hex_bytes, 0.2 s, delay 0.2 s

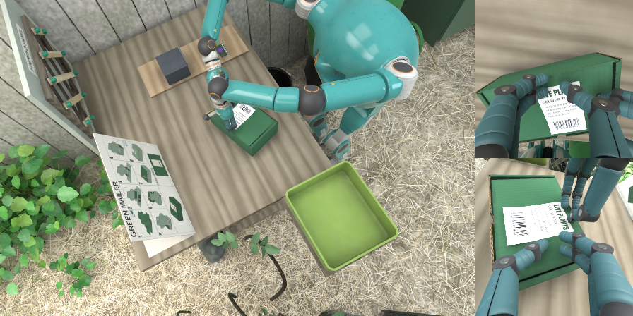R -168 1153 722, 25 62 -74, -85 -22 -48, 15, tips 0 -17 145, 12 15 147, -12 15 146. L -164 1153 637, 0 100 -2, -48 1 88, 15, tips 0 17 146, 12 -15 146, -12 -15 146. Base. Camera 1254, -10 92 39, 99 11 0

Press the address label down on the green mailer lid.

7B780D7727AB85186FDF5800800800800800800800800800800800800800800800E178007F27FF800800800800800800800800800
